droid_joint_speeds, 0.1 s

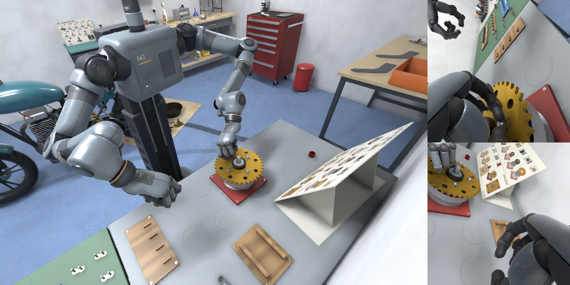R joints 6 50 9 116 70 -84 -19, 521 -351 191, 0 0 -100, 77 64 0, 7, tips 17 30 108, 25 63 109, 6 44 74, -13 40 67. L joints 62 52 -85 115 42 -28 4, 526 -37 105, 38 -8 -92, -8 99 -11, 1, tips 17 -32 108, 25 -54 110, 6 -45 64, -13 -42 57. Torso joints 734. Base. Camera 851 -485 668, -51 56 -66, 77 63 -6

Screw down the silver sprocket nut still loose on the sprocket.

[0.00, 0.00, 0.00, 0.00, 0.00, 0.00, 0.00, 0.93, 0.000, 0.000, 0.000, 0.000, 0.000, 0.000, 0.000, 0.000, 0.000, 0.000, 0.000, 0.000, 0.00, 0.00, 0.00, 0.00, 0.00, 0.00, 0.00, 1.00, -0.030, 0.150, 0.100, 0.010, -0.130, 0.130, 0.000, 0.000, 0.000, 0.000, 0.000, 0.000, 0.000, 0.000, 0.000, 0.00]
